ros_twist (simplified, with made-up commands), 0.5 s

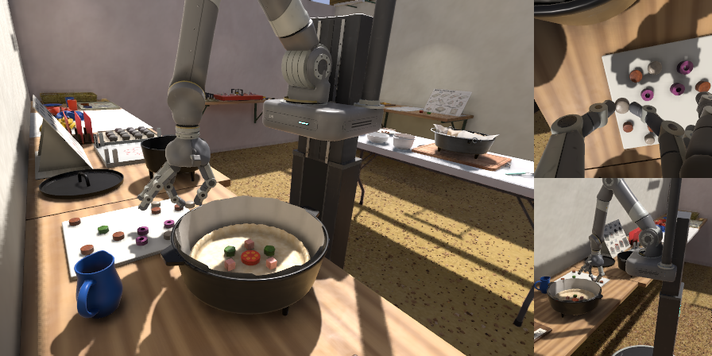R 428 -77 83, 2 -1 -100, 93 -36 2, 22, tips 0 -25 176, 30 118 162, 0 20 179, -30 120 162. Base. Camera 810 601 439, -66 -66 -35, -72 70 5

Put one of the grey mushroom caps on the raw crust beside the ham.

twist: {linear: {x: -0.005, y: 0.191, z: 0.142}, angular: {x: 0.00, y: 0.00, z: 0.13}}
gripper: {position: 0.018}
thumb: {thumb_x: 0.000, thumb_y: 0.000, thumb_z: 0.000}
index: {index_x: 0.000, index_y: 0.000, index_z: 0.000}
middle: {middle_x: 0.000, middle_y: 0.000, middle_z: 0.000}
ring: {ring_x: 0.000, ring_y: 0.000, ring_z: 0.000}
cmd_vel: {linear: {x: 0.000, y: 0.000}, angular: {z: 0.000}}
